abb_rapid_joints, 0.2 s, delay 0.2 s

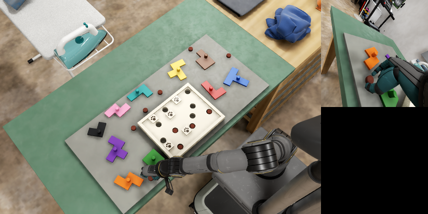R joints -96 33 -41 117 20 5 14, 327 378 28, 0 0 -100, 84 54 0, 14, tips 13 21 104, 13 58 105, 5 37 62. Torso joints 563. Base. Camera 4 559 1323, 36 -29 -89, -66 -75 -3
MoveAbsJ [-95.5,33.3,-40.8,116.7,20.1,4.8,14.0], vmax, fine, tool0;
g_MoveTo 14.3;
Set_thumb [12.6,20.5,104.0];
Set_index [12.8,58.2,105.3];
Set_middle [5.3,36.6,62.2];
Set_torso [563.4];
Set_base [0.0,0.0,0.0];

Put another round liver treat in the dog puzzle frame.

MoveAbsJ [-95.2,33.5,-40.3,116.8,20.2,4.4,14.0], vmax, fine, tool0;
g_MoveTo 7.9;
Set_thumb [12.6,23.4,104.0];
Set_index [12.8,51.9,105.3];
Set_middle [5.2,36.2,62.1];
Set_base [0.0,-0.1,0.0];
